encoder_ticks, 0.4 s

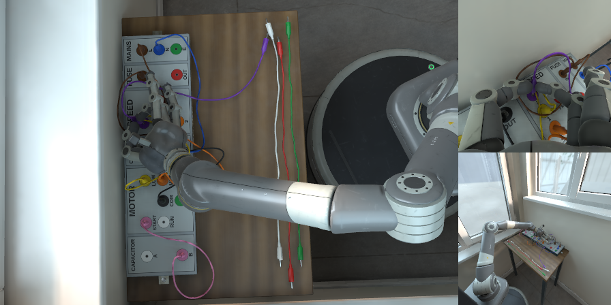R joints -31 46 -59 90 -27 39 140, 721 -291 74, 26 -77 -58, -86 -46 22, 4, tips 0 -16 159, 30 100 174, 0 11 160, -30 96 176. Torso joints 506. Base. Camera 614 12 1373, -4 -11 -99, -90 43 -1
1694,2574,1380,3071,1745,2490,3641,4,0,-16,159,30,100,174,0,11,160,-30,96,176,506,0,0,2048

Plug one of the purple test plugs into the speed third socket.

1693,2579,1380,3060,1745,2525,3636,0,0,-9,154,30,101,174,0,1,155,-30,96,176,506,0,0,2048
